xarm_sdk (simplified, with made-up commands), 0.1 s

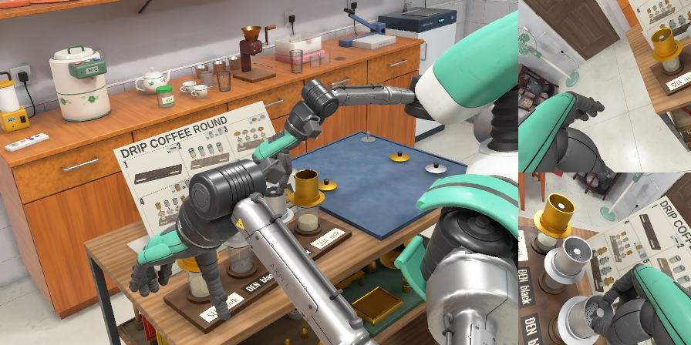R 516 27 163, 0 0 -100, 83 55 0, 2, tips 16 35 124, 16 60 126, 7 44 67, -10 41 60, -21 40 54. L 349 447 243, 0 0 -100, -100 1 0, 96, tips 15 12 123, 21 -106 124, 4 -106 125, -13 -107 122, -28 -104 102. Base. Camera -84 818 685, 56 -70 -43, -80 -60 -7
right.set_servo_cartesian([516.4, 27.4, 163.2, 180.0, -0.2, 123.7])
right.set_gripper_position(20)
right.move_thumb(15.6, 34.5, 124.4)
right.move_index(15.8, 60.1, 125.9)
right.move_middle(6.6, 43.6, 67.4)
right.move_ring(-9.7, 40.9, 60.1)
right.move_little(-21.4, 40.3, 54.3)
left.set_servo_cartesian([349.5, 446.9, 243.3, -179.8, 0.0, -90.5])
left.set_gripper_position(850)
left.move_thumb(15.1, 12.0, 123.1)
left.move_index(21.1, -105.7, 124.2)
left.move_middle(4.0, -106.3, 125.3)
left.move_ring(-12.5, -106.8, 121.6)
left.move_little(-28.1, -104.4, 102.2)
base.move(0.0, 0.0, 0.0)

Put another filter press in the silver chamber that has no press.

right.set_servo_cartesian([516.4, 27.4, 163.4, 180.0, -0.2, 123.7])
right.set_gripper_position(40)
right.move_thumb(15.6, 33.1, 124.4)
right.move_index(15.8, 61.7, 125.9)
right.move_middle(6.6, 43.5, 68.0)
right.move_ring(-9.9, 40.6, 60.3)
right.move_little(-21.0, 40.3, 54.1)
left.set_servo_cartesian([349.5, 446.8, 243.3, -179.8, 0.0, -90.5])
